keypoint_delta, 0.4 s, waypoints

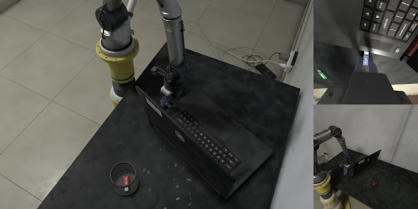R 25 865 631, -16 98 14, -66 0 -75, 17. Camera 886, -1 81 58, 100 1 0

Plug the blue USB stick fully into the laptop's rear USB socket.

R500498496491501488512501515
